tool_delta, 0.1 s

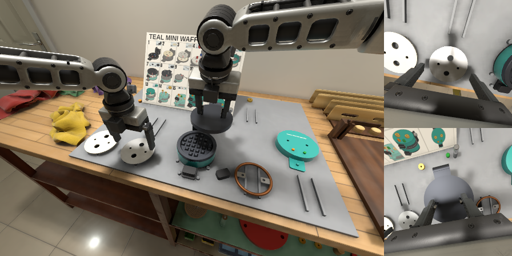R 57 254 353, 6 97 22, 96 0 -27, 61. L -178 343 318, 0 100 0, 96 0 -27, 110. Base. Head 1 42. Camera 406, 0 67 74, 100 0 0

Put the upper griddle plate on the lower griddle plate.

R465479512500500500491 L500500500 B500500500
